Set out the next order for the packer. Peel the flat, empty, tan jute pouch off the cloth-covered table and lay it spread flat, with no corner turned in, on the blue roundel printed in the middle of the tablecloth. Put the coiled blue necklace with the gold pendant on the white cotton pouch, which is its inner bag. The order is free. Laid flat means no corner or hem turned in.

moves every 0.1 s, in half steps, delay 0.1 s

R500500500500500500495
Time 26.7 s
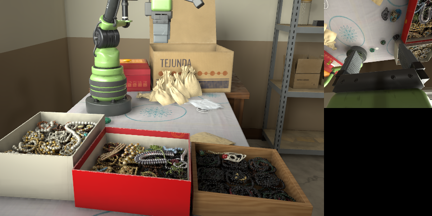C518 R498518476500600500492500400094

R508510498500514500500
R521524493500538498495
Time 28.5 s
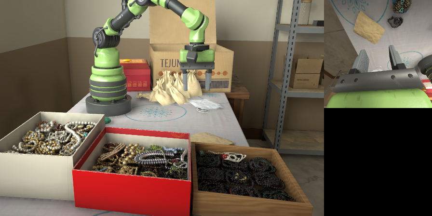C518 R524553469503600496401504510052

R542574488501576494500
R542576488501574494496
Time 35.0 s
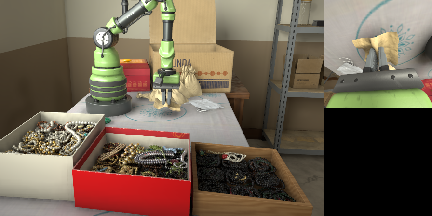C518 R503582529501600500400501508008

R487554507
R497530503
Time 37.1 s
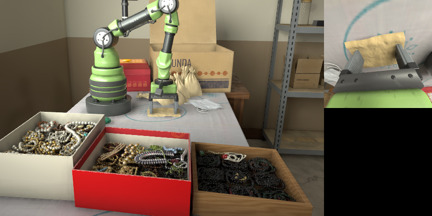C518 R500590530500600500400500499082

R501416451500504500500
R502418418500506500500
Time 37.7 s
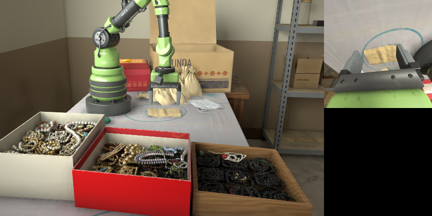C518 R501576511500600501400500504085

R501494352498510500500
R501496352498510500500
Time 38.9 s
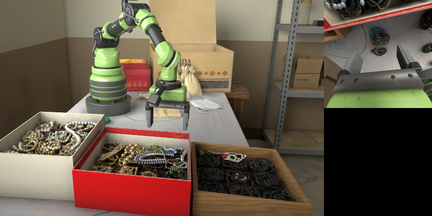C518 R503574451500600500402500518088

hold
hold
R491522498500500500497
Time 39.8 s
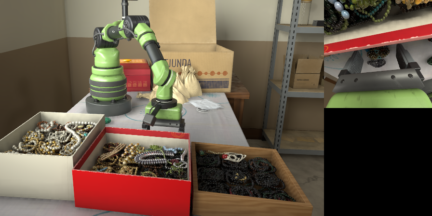C518 R500587450500600500402500518085

hold
hold
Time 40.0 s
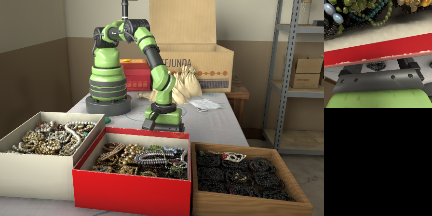C518 R499590449500600500402500518085

R500500500500500500460
R500500500500500500460
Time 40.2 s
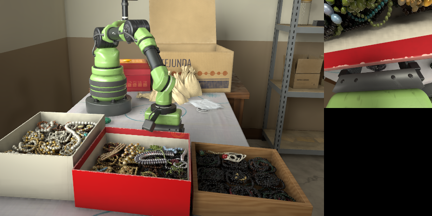C518 R499590449500600500402500518085

R500500500500500500460
R500500500500500500460
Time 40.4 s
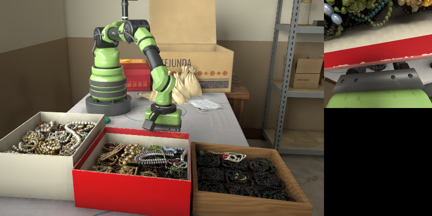C518 R499590449500600500402500518060

R500500500500500500490
R500500500500500500490
R500500500500500500490
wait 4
R502476502
R503450503
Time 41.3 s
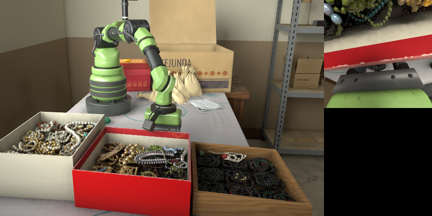C518 R499590449500600500402500518060

R504426509
R506422515
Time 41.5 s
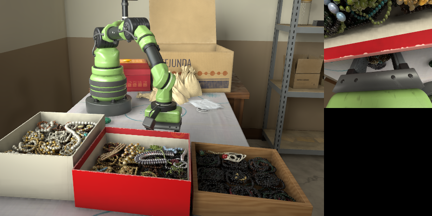C518 R500587450500600499402500518060

R506442515
R502468510
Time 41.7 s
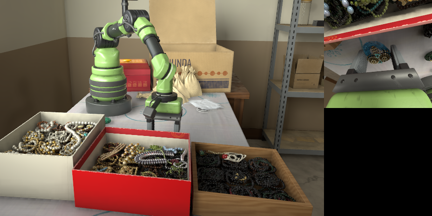C518 R500580451500600499402500518060

hold
hold
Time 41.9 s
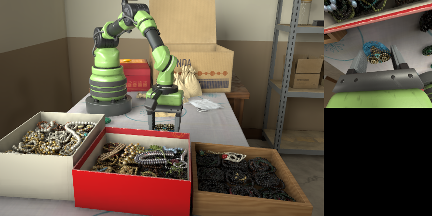C518 R500577452500600500402500519060

hold
R513500528500488500500
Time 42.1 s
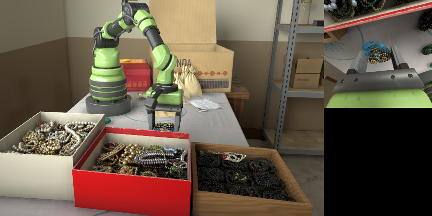C518 R500576452500600500402500518060

R526498560500474500500
R537498590500462500500
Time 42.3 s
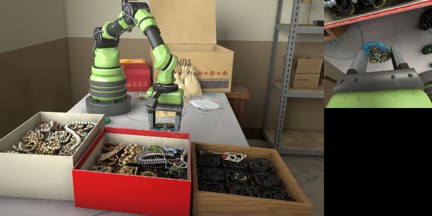C518 R501576454500600500401500515060

R542498605502456500500
R544500613502452500500
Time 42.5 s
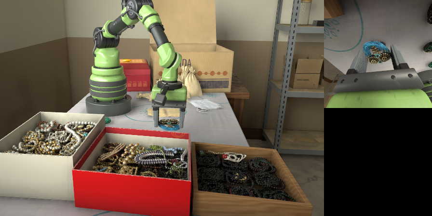C518 R504576461500600499400500504060

R545500617502450500500
R545500617500450500500
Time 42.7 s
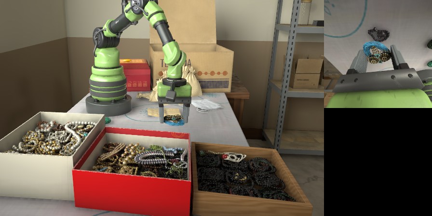C518 R508576471500600500400500490060

R545498617502450500500
R545498617502450500500
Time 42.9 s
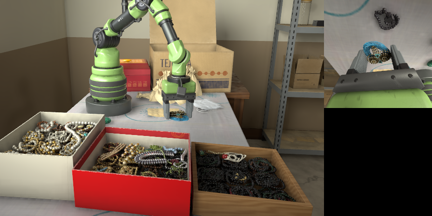C518 R512576480500600499403500476060

R547498616502450500500
R547500616500450500500
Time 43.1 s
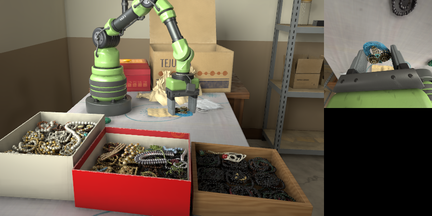C518 R516576490500600500407500462060

R547500616500450500500
R545500617502450500500
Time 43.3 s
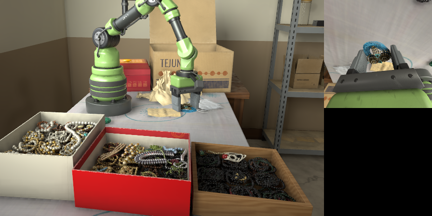C518 R519576500500600499414500450060

R547500616502450500500
R547500616502452500500
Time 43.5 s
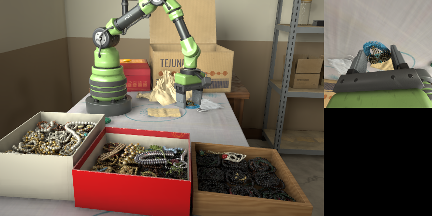C518 R523576509500600499422499438060

R547500616502452500500
R547498616502450500500
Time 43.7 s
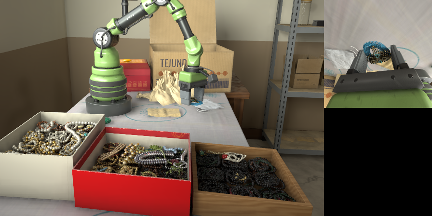C518 R527576519500600499431499428060

R547498616502450500500
R547498616500450500500
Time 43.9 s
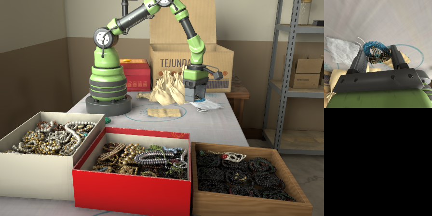C518 R531576528500600500442500419060

R547500616500450500500
R547506616502450500500
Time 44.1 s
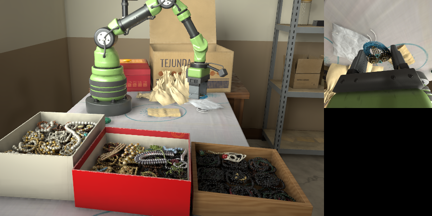C518 R534575538500600499454499411060

R547516614502452500500
R538544596502460500500
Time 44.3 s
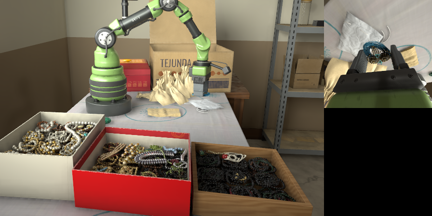C518 R538576547500600499467499406060

R529570571500470500500
R518576541
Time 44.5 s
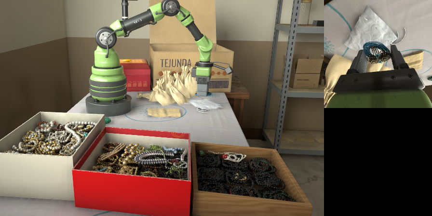C518 R541579555500600499478499402060

R508562519502492500500
R505538505
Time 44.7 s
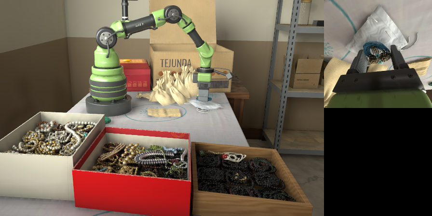C518 R542586559500600499483499401060

R502518502
R500506500500500500500
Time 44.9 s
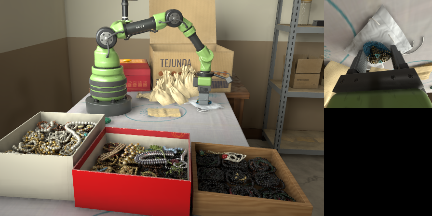C518 R543589559500600500484500401060

hold
R500500500
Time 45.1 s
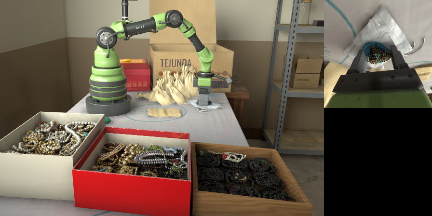C518 R543589559500600500484500401060

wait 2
R500500500500500500520
R500498500
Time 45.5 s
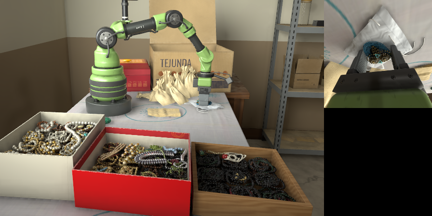C518 R543589559500600500484500401060

R500496500
R500490500
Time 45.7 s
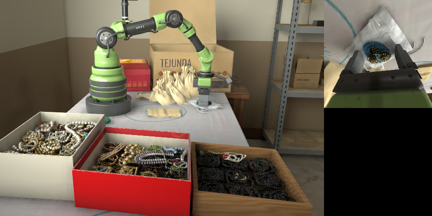C518 R543589559500600500484500401080

R498466500
R496438499500500500507
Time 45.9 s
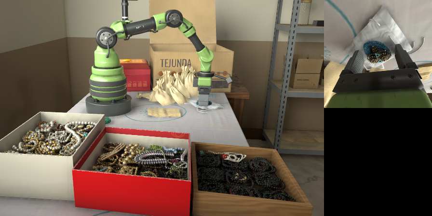C518 R543589559500600500484500401080

R485406497
R472390494500500500507
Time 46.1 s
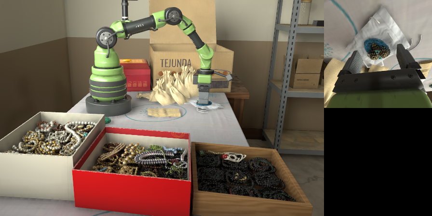C518 R543585559500600500483500401087

R461390492
R459404493
